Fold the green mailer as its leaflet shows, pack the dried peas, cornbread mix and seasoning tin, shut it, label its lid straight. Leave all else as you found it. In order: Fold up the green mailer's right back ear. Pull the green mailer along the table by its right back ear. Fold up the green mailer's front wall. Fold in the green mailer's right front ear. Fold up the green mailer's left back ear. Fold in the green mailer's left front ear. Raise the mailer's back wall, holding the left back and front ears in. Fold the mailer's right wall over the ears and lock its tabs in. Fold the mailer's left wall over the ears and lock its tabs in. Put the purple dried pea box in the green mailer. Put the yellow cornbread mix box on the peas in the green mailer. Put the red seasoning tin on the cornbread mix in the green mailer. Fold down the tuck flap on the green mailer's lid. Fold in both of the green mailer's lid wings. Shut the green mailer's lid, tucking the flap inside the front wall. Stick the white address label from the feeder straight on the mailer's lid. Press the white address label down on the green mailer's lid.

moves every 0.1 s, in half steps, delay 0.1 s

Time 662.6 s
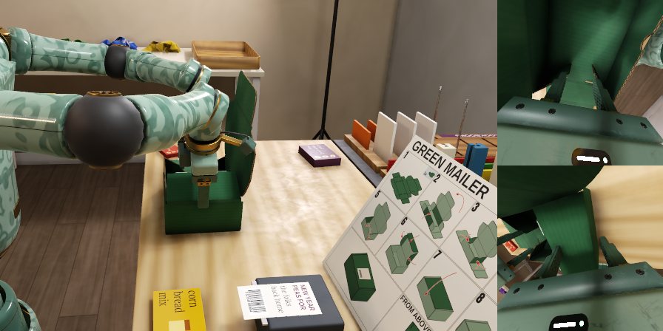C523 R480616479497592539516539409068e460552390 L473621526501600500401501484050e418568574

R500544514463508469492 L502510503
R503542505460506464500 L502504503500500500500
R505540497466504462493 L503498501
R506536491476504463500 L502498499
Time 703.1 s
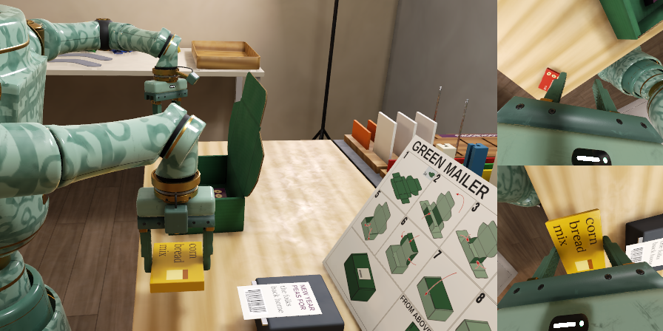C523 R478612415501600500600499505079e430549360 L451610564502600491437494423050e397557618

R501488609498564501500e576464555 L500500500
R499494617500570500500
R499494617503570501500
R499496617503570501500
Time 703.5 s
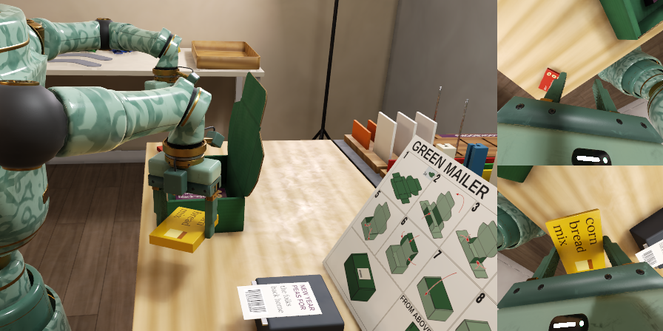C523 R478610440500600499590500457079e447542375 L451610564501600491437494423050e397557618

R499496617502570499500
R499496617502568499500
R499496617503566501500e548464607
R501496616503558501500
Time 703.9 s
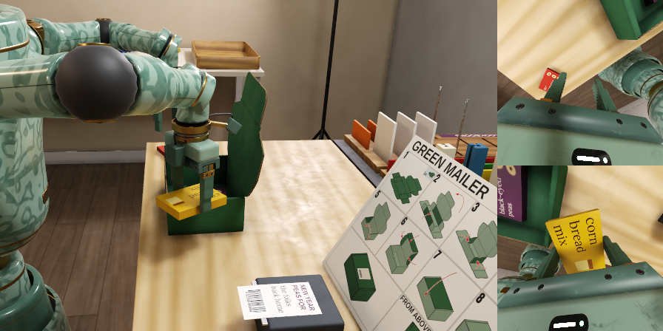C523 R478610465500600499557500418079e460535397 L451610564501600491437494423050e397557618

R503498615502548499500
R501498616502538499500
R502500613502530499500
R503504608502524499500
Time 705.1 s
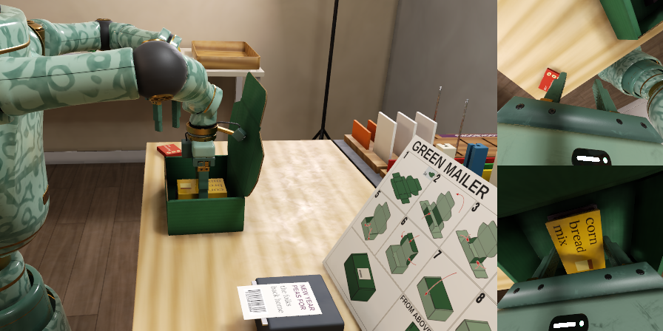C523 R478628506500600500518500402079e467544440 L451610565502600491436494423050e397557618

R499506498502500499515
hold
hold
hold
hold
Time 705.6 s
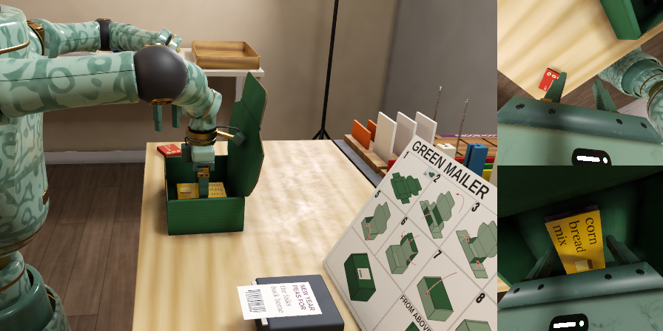C523 R478629506500600500518500402094e467545440 L451610565502600491437494423050e397557618

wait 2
R500456500 L498508518501472502500
R499414498 L497516535502444503510
R498406489500496500500 L495520544504436502500
R497422473500490500500 L495520544504436502510
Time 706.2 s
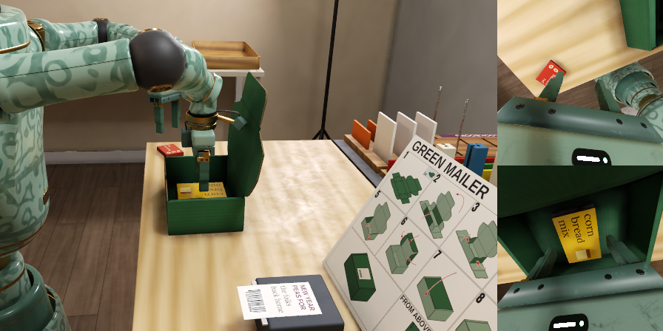C523 R478615505500600501519501402094e466536437 L450613571502600493465494406060e393557620

R495452441502476499500 L497520543504436502500
R493480412502466499491 L495520544504436502510
R494494395503460501500 L494520542502434503500
R492500388504456500491 L495518544503434505520
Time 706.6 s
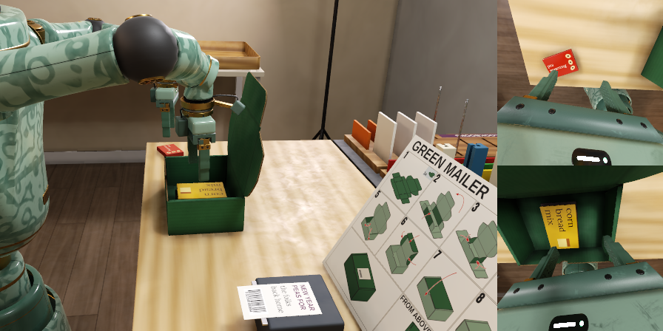C523 R477609488501600503541502409085e465533417 L449618581502600497515496401080e388557622

R490504385504454500500 L495518544505436504500
R492504384502454499492 L496518541504440502500
R492502384502456499500 L496512524503464501500
R491502387502456499482
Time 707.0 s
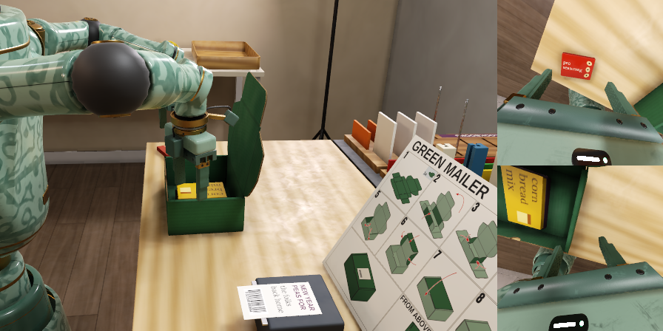C523 R476609463501600507570504428068e457538390 L449621589500600499553499415100e385558622

R492502398503460501500
R494504413503468501500 L500498500500500500500
R495502437500476500500
R496500460500484500500
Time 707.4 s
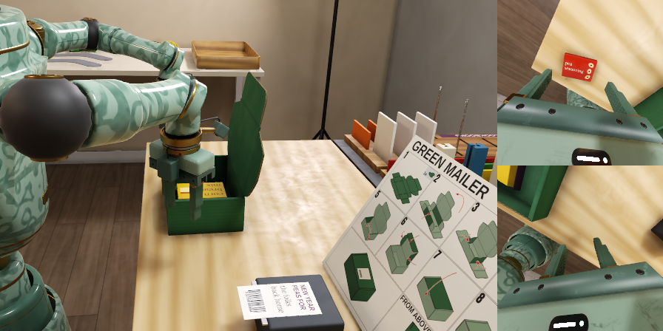C523 R475609444499600509585506448050e446544373 L449621589500600499553499415100e385558622

R499500479
hold
hold
hold
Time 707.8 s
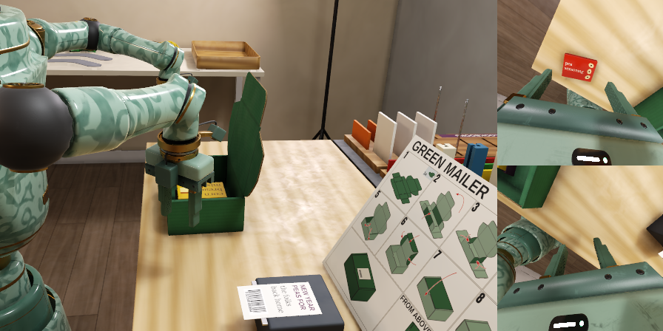C523 R475609442498600509587506451050e444545371 L449621589500600499553499415100e385558622

L498532501
L497564502500498500500
L497568502
L497554502500498500484
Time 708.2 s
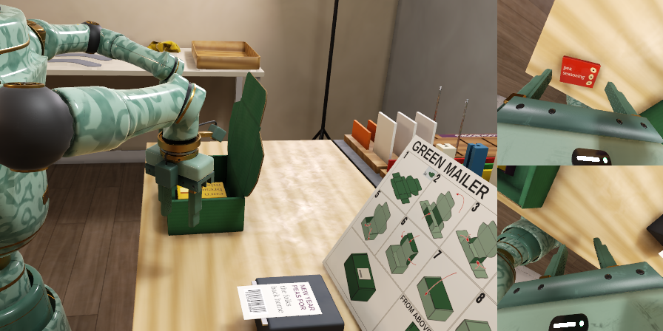C523 R475609442498600509587506451050e444544372 L448632589500600500554500416100e386561622

L497530499
L500510500500500500472
L500500500
hold
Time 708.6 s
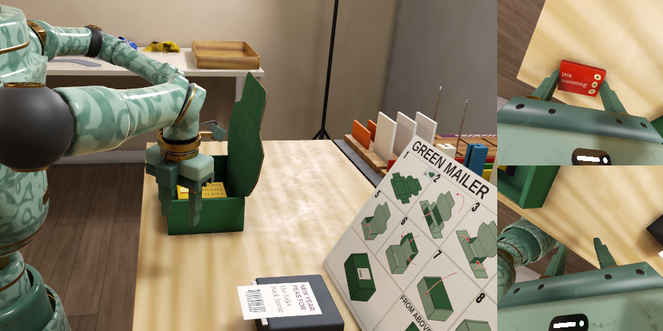C523 R475609442498600509587506451050e444544372 L448636589500600500554500416074e386563621

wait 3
L500496500
L500480500
L498462501
L498454501
L499458498
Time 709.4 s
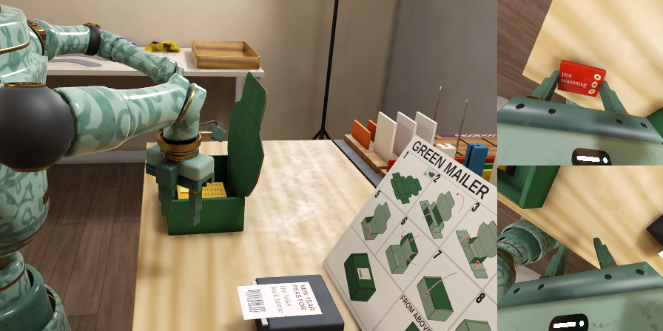C523 R475609442498600509587506451050e444544372 L448630590500600499554500416074e385560622

L499474498500500500500
hold
hold
hold
L501464494
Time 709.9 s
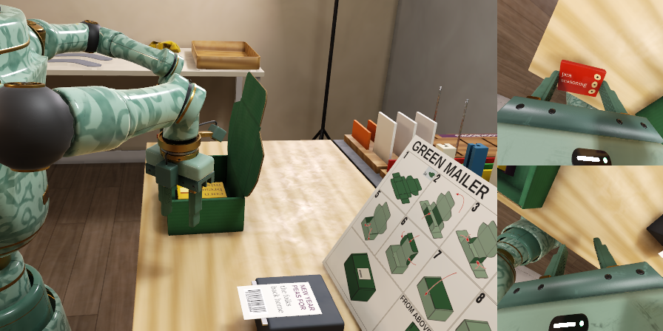C523 R475609442498600509587506451050e444544372 L448626589500600499554500416074e385559622

L507434481500504500500
L519440445500510500500
L533464407500516500500
L541478386500520500500
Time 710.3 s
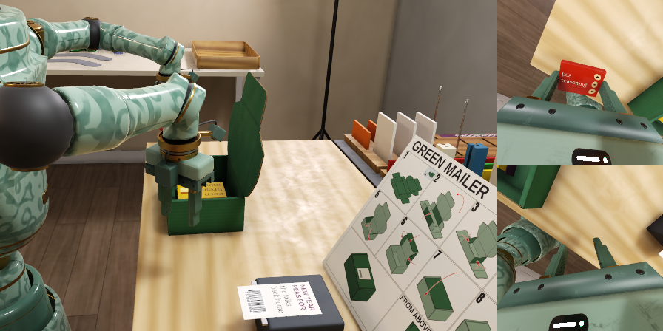C523 R475609442499600509587506451050e444544372 L451616581500600499550499413074e393557620

L542482380500522500500
L539482380500522500500
L540484381499522498500
L541486383499520498500
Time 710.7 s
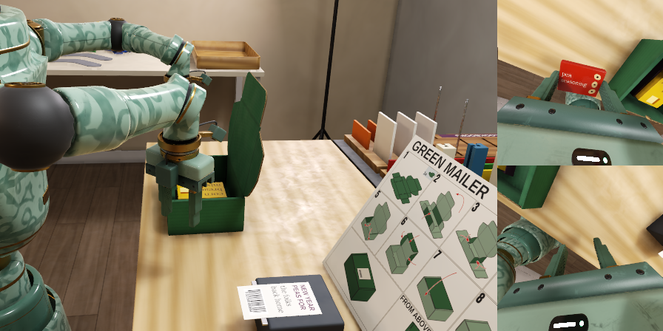C523 R475609442499600509587506451050e444544372 L460612555499600500535500406074e416555607

L541488386499516498500
L542492387499514498500
L541496390499512498500
L539500391499508498500
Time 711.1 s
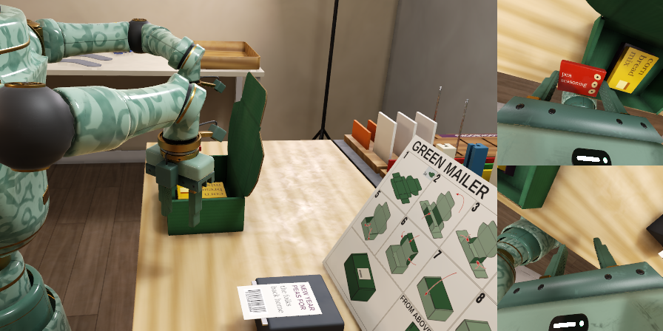C523 R475609442499600509587506451050e444544372 L470610530499600500523501403074e433553588

L540504396499506498500
L535514413
L525526436497504499500
L513544465
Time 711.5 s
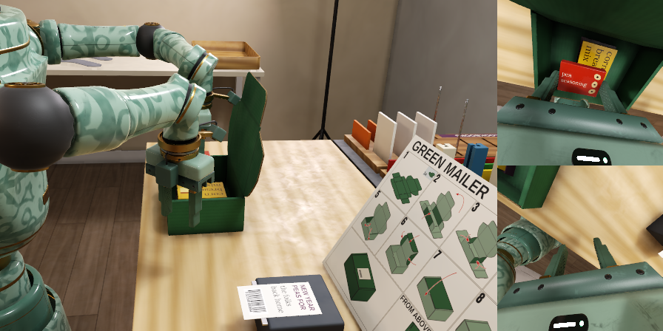C523 R475609442499600509587506451050e444544372 L478612509499600500519501402074e442555570

L507558488
L502554499
L498538501
L498518501
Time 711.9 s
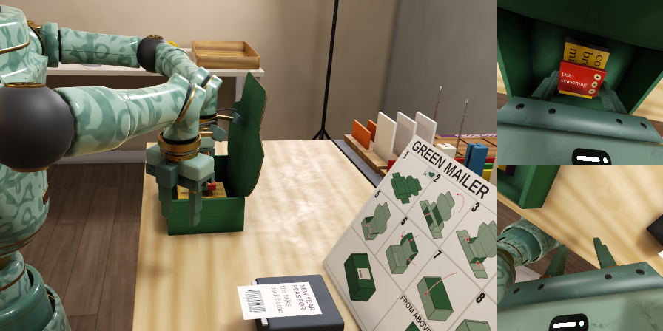C523 R475609442498600509587506451050e444544372 L479623506499600500518500402074e442562568

L499504503499500498515
hold
hold
L499500498
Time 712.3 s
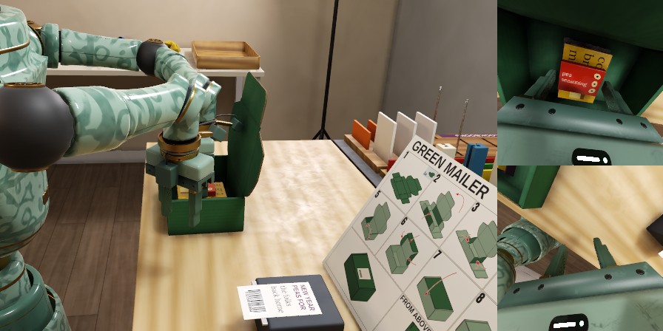C523 R475609442499600509587506451050e444544372 L479625506500600499518499402089e442563568

hold
hold
hold
R498494501 L498494501
R497482499499498498500e497490499 L498480501502500499500e498474497
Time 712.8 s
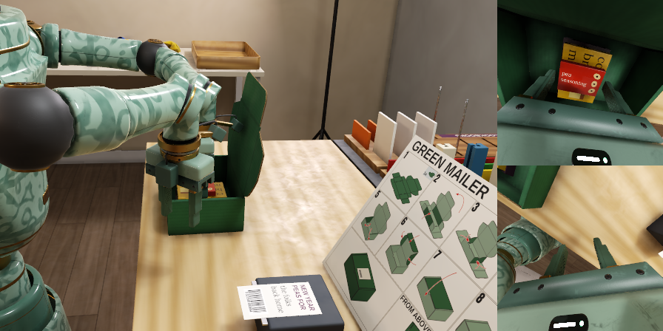C523 R475609442498600509587506451050e444544372 L479625506500600499518499402089e442563568

R497466499e493480500 L498464501e493450493
R497452499e491472501 L497452499e489440490
R497446499e491468501 L497446499e487438491
R500450500e491466501 L500450500e487442491
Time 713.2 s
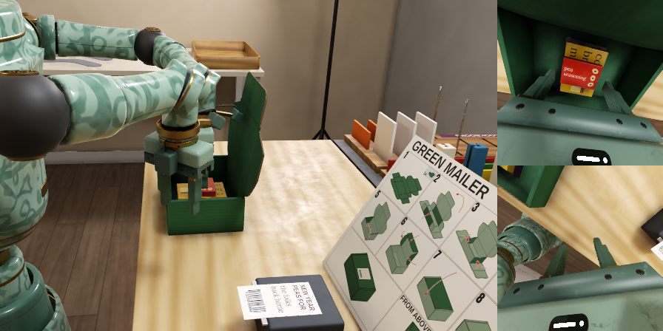C523 R474601442499600509587505451050e443539372 L479616506501600500518500402089e440550567

R500456500e492466503 L500454500e487450491
R499458498e492466503 L498458501e488454493
R500460500e492466503 L498462501e490456492
R498460501e495468503 L500462500e490458492
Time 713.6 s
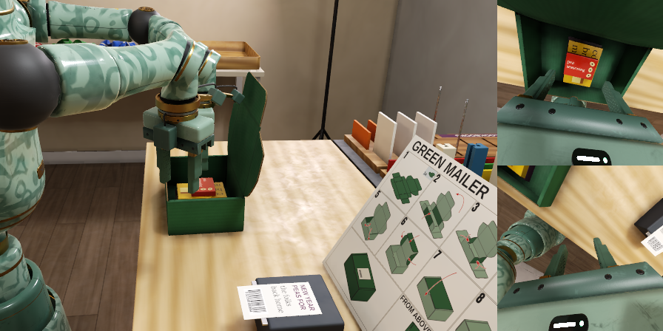C523 R475591442499600509587505451050e441531372 L479606506501600500518500402089e437539565

R500462500e495472503 L500462500e490462492
R500472500e495476503 L500472500e489468490
Re497490502 Le493482493
hold
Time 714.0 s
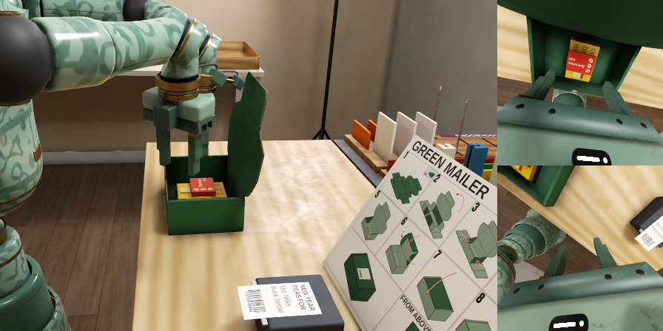C523 R475584442499600509587505451050e440526373 L479599506501600500518500402089e435533563

hold
hold
hold
R514466541510490489500 L489480545500526486500
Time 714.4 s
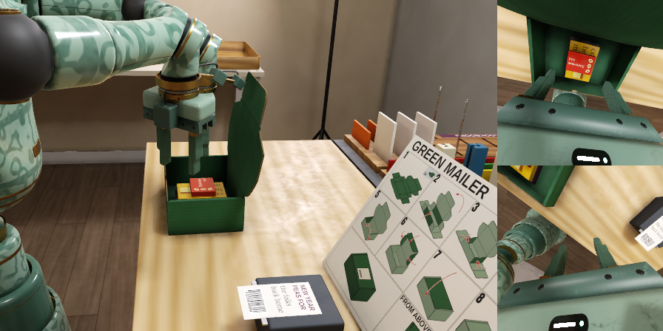C523 R475584442499600509587505451050e440526373 L479600506501600500518500402089e435533563

R533434584520480480484 L482466590500552471493
R537420605523476476500 L479460611499562465500
R536424603523476476471 L478460610500564467491
R535430599523478476500 L478458602502564466500
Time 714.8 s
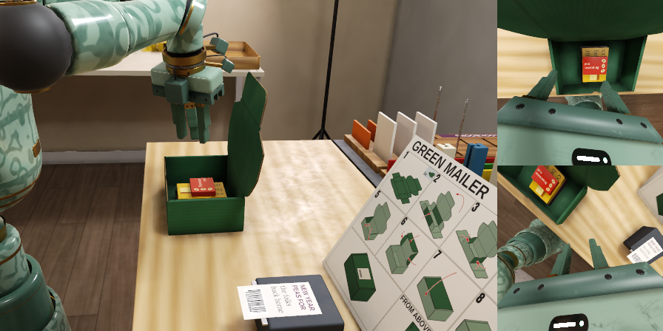C523 R481571460510597523594498465020e447524381 L476593525521598495481500402076e422532591

R535438599520480480484 L477458601502564466493
R537454605516482485500 L475460602502562466500
R537470609513484487500 L477462601500562467494
R537482609511488491500 L483466592500560471500
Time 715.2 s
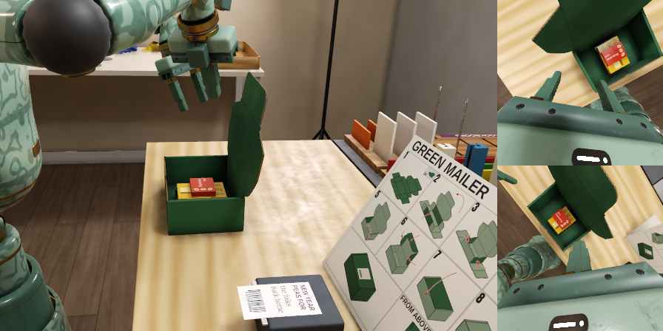C523 R489560482518591538597490478000e454523396 L470584547541589481439511422063e396535613

R537490609508490495500 L494470575501556476493
R539492608508492495500 L518482550500550488500
R539492608508492495500 L542496528499546503500
R539494608508492495500 L564508504500540514500
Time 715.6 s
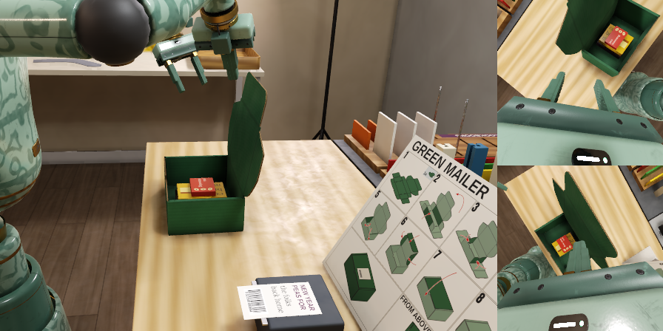C523 R497557506519588545598487485000e460524418 L472579562542583463415521451056e388535617

R536496600508492495500 L578512488500534522500
R521498562 L575512480501530523500
R506498520 L562512481503524519500
R499496498501500497500 L543506486503516512500
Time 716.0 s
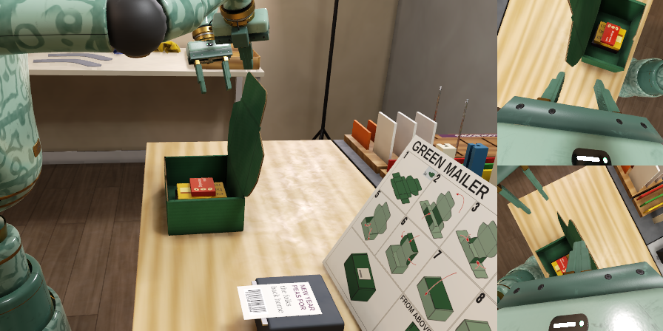C523 R503556524518585549598486489000e460525433 L488582560518587454404506474056e411536603

R498498497 L527504490503510508500
L512502497502506503500
L504500500
hold
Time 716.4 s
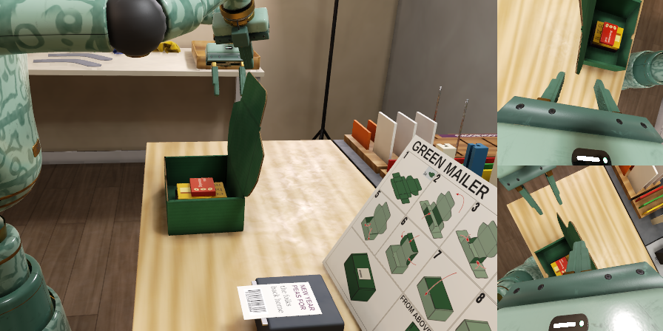C523 R503556523519585549598485490000e460525432 L493583558510588454402501481056e417536597

hold
hold
hold
L497514492500496500493
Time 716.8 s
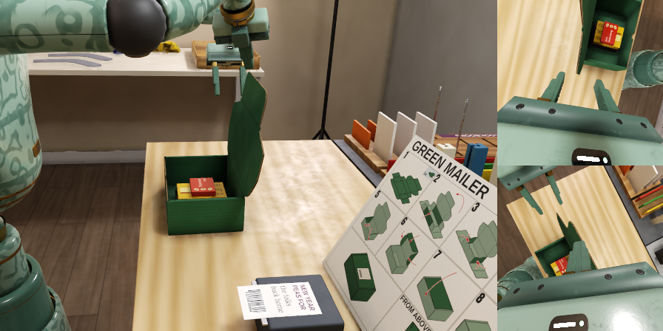C523 R503556523519585549598485489000e460525432 L493583558510588454402501481056e417536597

R500498500 L495530482500494500486
L498538478500494500500
L501538480500496500493
L501534480
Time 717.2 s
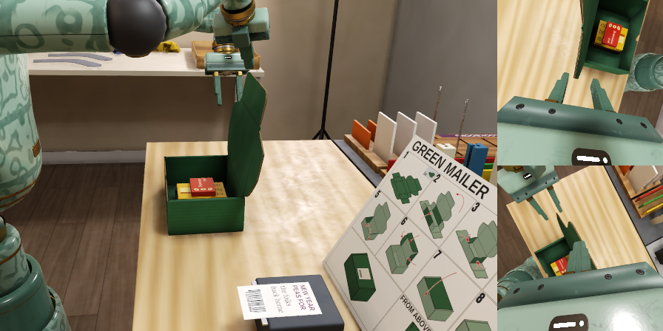C523 R503556523519585549598485489000e460525432 L493590554512588455403501477035e416540597

L501530483500500500465
L494516487
L486504493
L483504496499498498500
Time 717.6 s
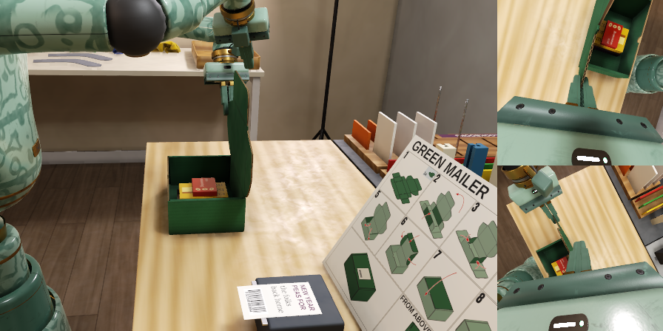C523 R503556523519585549598484489000e460525433 L492594551512588455403501477002e416542596

R500506500 L481504496500496500500
R500536500499498503500 L483504496498494501500
R494562499500496507500 L489504498498496501500
R468544495498496508500 L493504497499498503500
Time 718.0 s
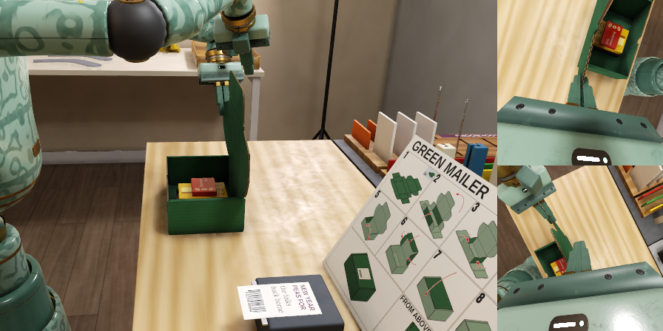C523 R502564523516586549599487491000e460529433 L490594551515588455404503473002e413542599

R441510490494496506500 L496504498
R435498487
R441506490494498502500e501486476
R451516491491498501500e500488486 Le503494501
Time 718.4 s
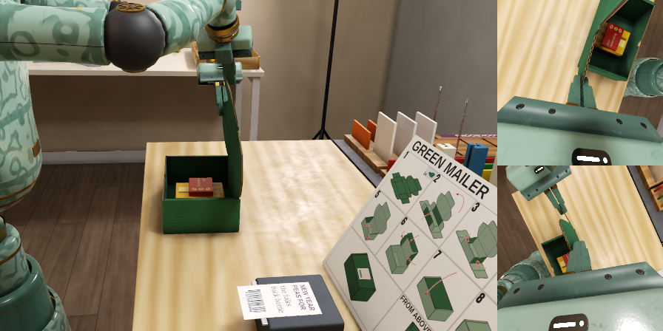C523 R490566521513588546599489493000e461528427 L489594550515588455403503474002e413542600

R455528493491500501500
R464540492491500501500
R472548494491500501500
R485554495491500501500
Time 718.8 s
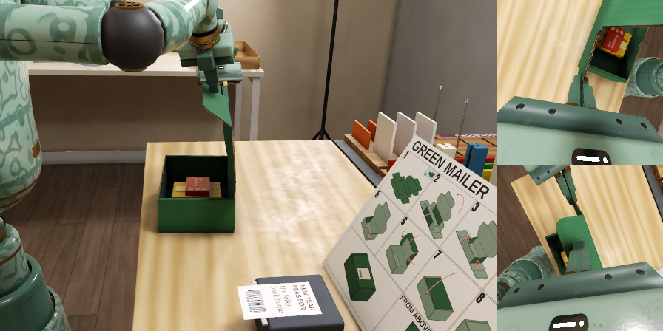C523 R483573520514590541599488493000e461529426 L489594550515588455403503474002e413541600

R495556496491498501500
R503552498491498501500
R511546498491498504500
R516544499491498504500
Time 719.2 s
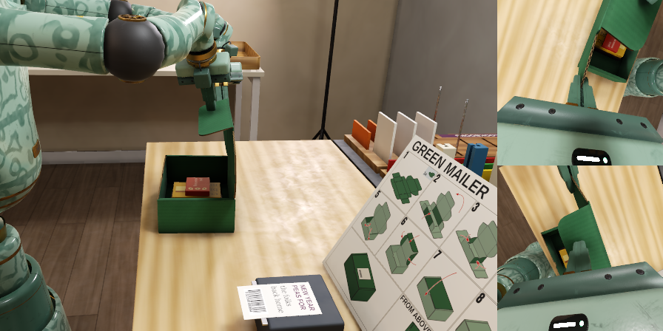C523 R483582520513592537599488495000e460534428 L489594550515588455404503474002e413541600

R522542500491500504500
R525536503491500504500
R527530504492498505500
R524522504493498504500
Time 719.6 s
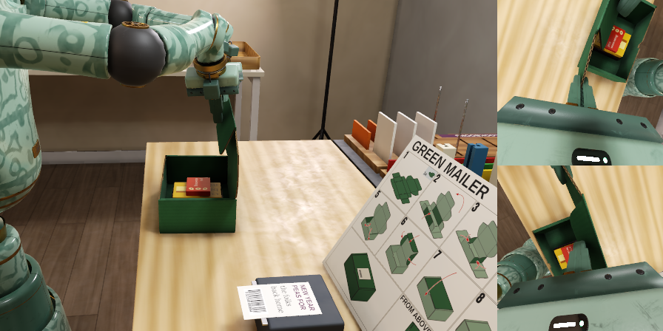C523 R487589520510594531600491497000e460536434 L489594550514588455404501473002e414541599

R521516503
R513510501498500501500
R507504500
hold
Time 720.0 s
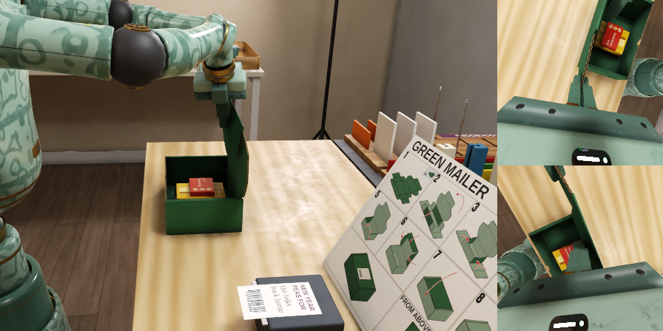C523 R490591521508595530600492498000e459537436 L489594551514588455404501473002e414541599

hold
R481478496504502495500
R461454492510504493500
R463432483513502494500
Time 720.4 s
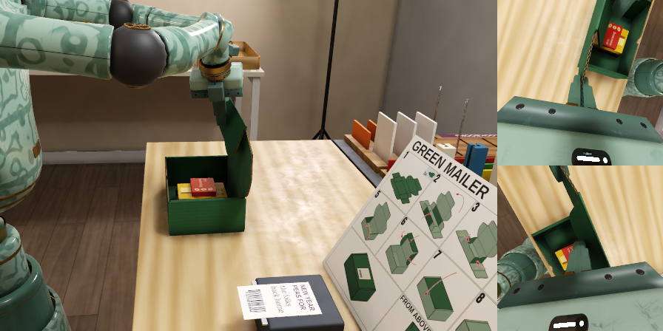C523 R485586520511594533599490496000e460535431 L490594551514588455404501473002e414541599

R479426471509500496500
R507438441503496501500
R531454408496490505518
R544468391494488509500
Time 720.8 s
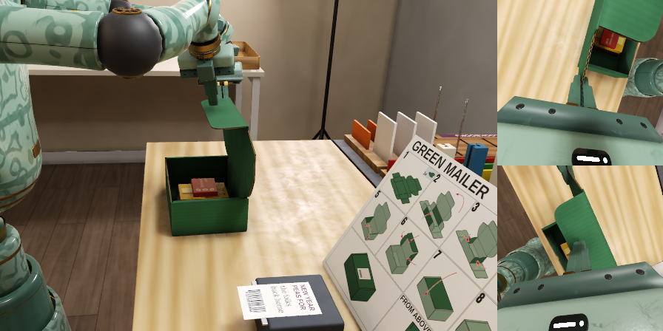C523 R486573508510593536599489499002e460529418 L489594551514588455404501473002e414541600

R549476388494488509533
R547492391498488508500
R542510395504488507509
R539530399509490506500
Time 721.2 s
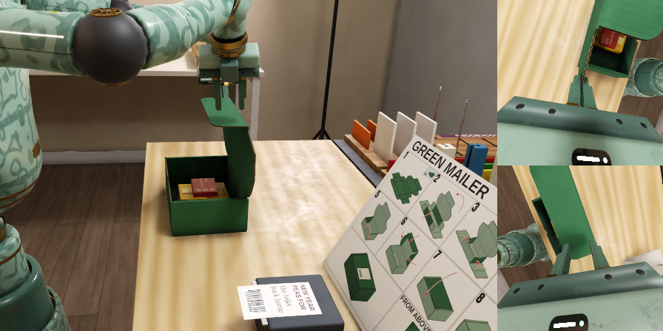C523 R496572484501593536600495508044e457531402 L489594551514588455404501473002e414541600

R537540407512492507511
R532540417512492504500
R525536432511494502500
R519526452508496502500
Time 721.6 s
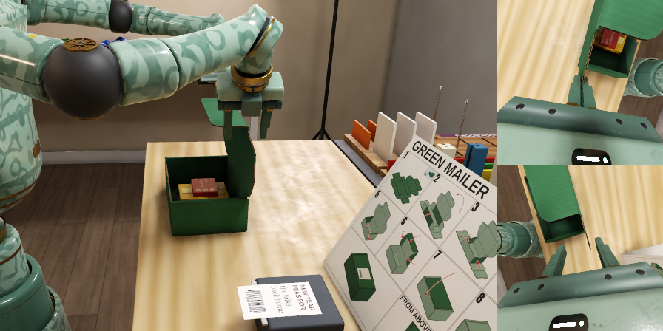C523 R503580466495589545599498514055e452538392 L489594551514588455404501473002e414541600

R512516471504498502500
R505506485
R501500494500500500500
R500500500
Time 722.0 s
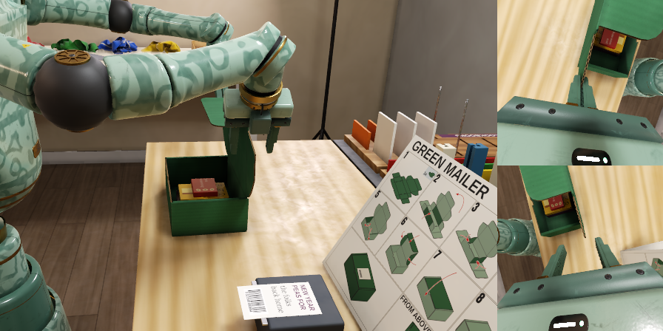C523 R505582462494588547599499515055e451540391 L489594551514588455404501473002e414541600

hold
hold
hold
R500514507501500497494
R503532515502502496487
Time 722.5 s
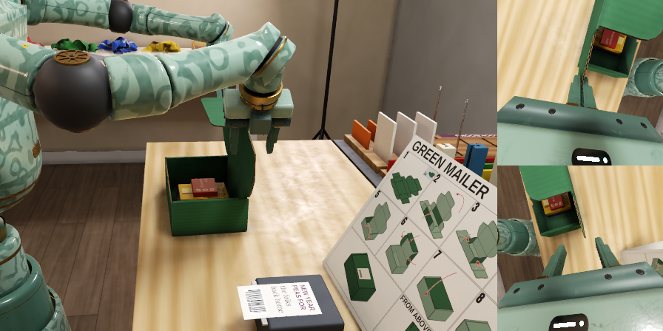C523 R505584462495588547599498515054e451541391 L489594551514588455404501473002e414541600

R503540519501502497500
R500538519501500497493
R499534520
R499530517500500500465
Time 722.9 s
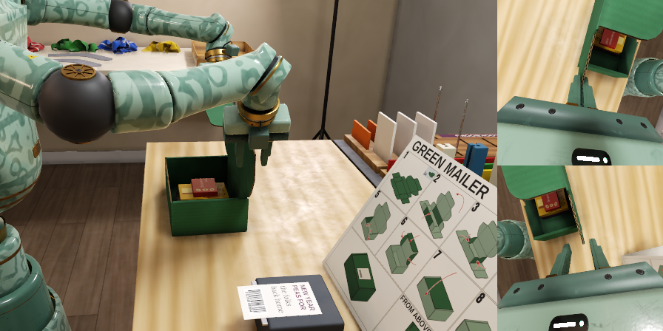C523 R505592467496588547599496515035e452545393 L489594551514588455404501473002e414541600

R499518510e502502506
R498506504
hold
hold
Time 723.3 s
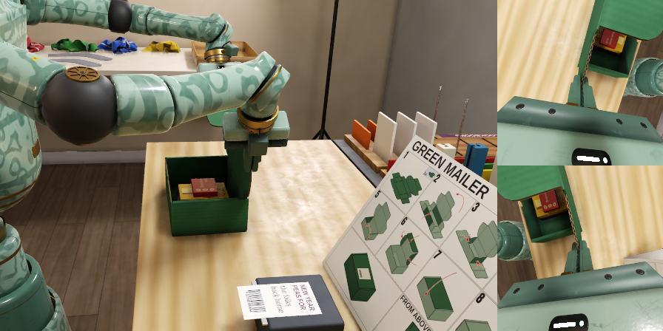C523 R505594467496588547599497514002e452545394 L489594551514588455404502473002e413541600

R498504504499502498500
R497504502499504498500
R495504503499506498500
R495504503500508500500 L497504499498498501500
R489506502500518500500 L490504495499480498500
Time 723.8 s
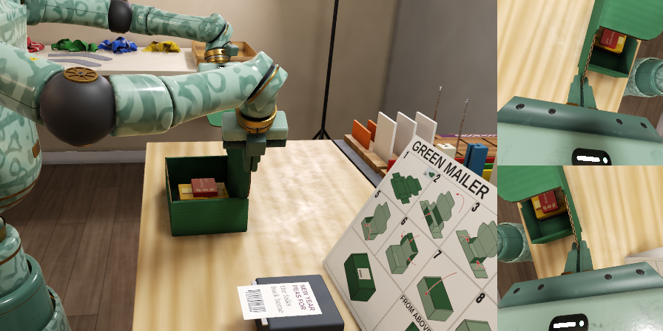C523 R505594467498588548599497510002e451545393 L489594551515588455404502473002e413541600

R482506502502530499500 L482506490500462496500
R479506504502536499500 L480506487498458497500
R480506506502536499500 L481506486497462499500
R480506506502536499500 L484504486497464499500
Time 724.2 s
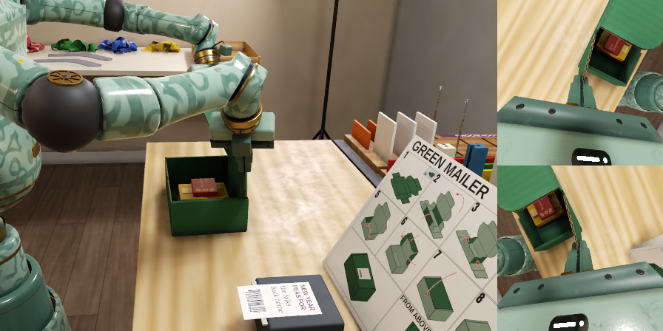C523 R502594467510587548599495488002e447545386 L486594549528587461414505449002e407540606

R480506506502538499500 L484504486497464499500
R479506509502538499500 L485504484497464499500
R480506510502538499500 L485504484497462499500
R482506509502538499500 L486504483496462498500
